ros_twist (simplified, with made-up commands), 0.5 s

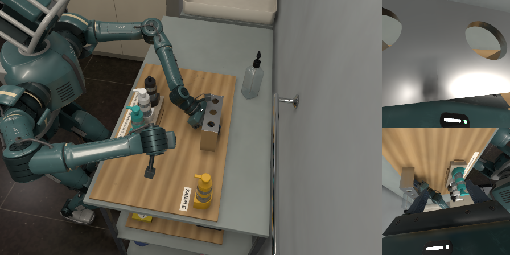R 494 -220 234, -18 55 -81, -95 -31 0, 90. L 672 35 28, 77 -17 -62, -20 -98 1, 29. Base. Camera 681 -761 1004, -9 63 -78, 98 18 3

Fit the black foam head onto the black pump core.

right_twist: {linear: {x: 0.000, y: 0.000, z: 0.000}, angular: {x: 0.00, y: 0.00, z: 0.00}}
right_gripper: {position: 0.090}
left_twist: {linear: {x: -0.042, y: 0.017, z: 0.049}, angular: {x: 0.00, y: 0.00, z: 0.00}}
left_gripper: {position: 0.001}
cmd_vel: {linear: {x: 0.000, y: 0.000}, angular: {z: 0.000}}
